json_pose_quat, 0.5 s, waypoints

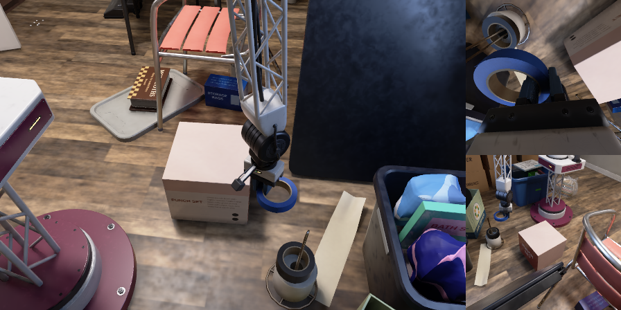R 674 220 378, 3 -2 -100, -90 44 -4, 21. Camera 665 -369 1125, -9 68 -73, 99 13 0
{"arm": {"position": [0.674, 0.220, 0.378], "rotation": [0.009, -0.527, 0.850, -0.016], "gripper": 0.021}}

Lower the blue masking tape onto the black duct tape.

{"arm": {"position": [0.754, 0.138, 0.376], "rotation": [0.015, -0.527, 0.850, -0.023], "gripper": 0.000}}
